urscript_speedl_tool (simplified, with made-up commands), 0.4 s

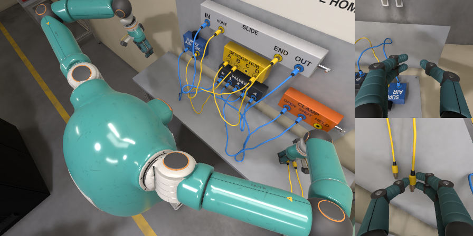R 361 847 245, -3 100 4, -100 -3 -5, 10, tips 0 -17 145, 12 11 146, -12 9 147. L -238 617 733, 10 99 9, -68 0 73, 25, tips 0 22 145, 12 -20 146, -12 -21 146. Base. Camera 1675, -11 86 49, 99 13 0

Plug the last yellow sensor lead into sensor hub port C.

right: speedl(in_tool([0.024, 0.085, -0.180, 0.03, -0.01, 0.28]), a=5)
right: rq_move(255)
right: set_thumb([0.000, 0.003, 0.000])
right: set_index([0.000, -0.002, 0.000])
right: set_middle([0.000, -0.003, 0.000])
left: speedl(in_tool([0.000, 0.000, 0.000, 0.00, 0.00, 0.00]), a=5)
left: rq_move(205)
left: set_thumb([0.000, 0.000, 0.000])
left: set_index([0.000, 0.000, 0.000])
left: set_middle([0.000, 0.000, 0.000])
set_base([0.000, 0.000, 0.000])
